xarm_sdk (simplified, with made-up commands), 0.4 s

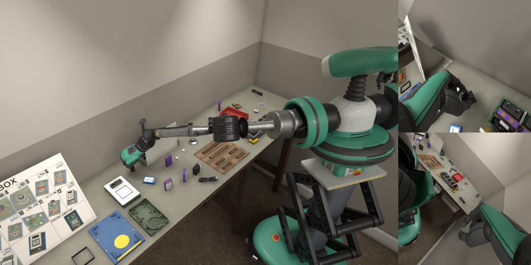R 211 -330 322, 1 0 -100, 71 71 0, 3, tips 15 34 124, 16 60 125, 6 43 74, -10 40 66, -22 39 60. L 304 870 68, 25 2 -97, 10 -100 0, 6, tips 15 -32 124, 16 -62 126, 7 -44 68, -10 -40 60, -21 -40 55. Base. Camera -658 815 964, 76 -21 -62, -27 -96 0
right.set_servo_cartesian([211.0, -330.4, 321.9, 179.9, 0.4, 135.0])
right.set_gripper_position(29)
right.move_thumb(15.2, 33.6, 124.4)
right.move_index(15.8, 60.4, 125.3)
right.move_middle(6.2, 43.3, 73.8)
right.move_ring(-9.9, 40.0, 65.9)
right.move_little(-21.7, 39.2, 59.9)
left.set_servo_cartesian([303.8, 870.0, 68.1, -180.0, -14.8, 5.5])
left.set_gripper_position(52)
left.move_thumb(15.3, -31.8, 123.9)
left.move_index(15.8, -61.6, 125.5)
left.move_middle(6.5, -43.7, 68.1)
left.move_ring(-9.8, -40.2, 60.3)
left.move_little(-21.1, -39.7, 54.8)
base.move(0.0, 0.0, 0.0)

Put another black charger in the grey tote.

right.set_servo_cartesian([211.2, -330.6, 321.8, 179.9, 0.4, 135.0])
right.set_gripper_position(28)
right.move_thumb(15.0, 34.2, 124.5)
right.move_index(15.7, 60.4, 125.3)
right.move_middle(6.6, 43.0, 73.7)
right.move_ring(-10.0, 39.9, 66.1)
right.move_little(-21.5, 39.3, 60.0)
left.set_servo_cartesian([303.6, 870.3, 87.9, -180.1, -14.8, 5.5])
left.set_gripper_position(0)
left.move_thumb(17.3, -47.8, 118.9)
left.move_index(18.2, -45.4, 120.0)
left.move_middle(6.6, -43.7, 64.2)
left.move_ring(-9.8, -41.3, 57.1)
left.move_little(-21.1, -40.8, 52.6)
base.move(0.0, -0.1, 0.0)
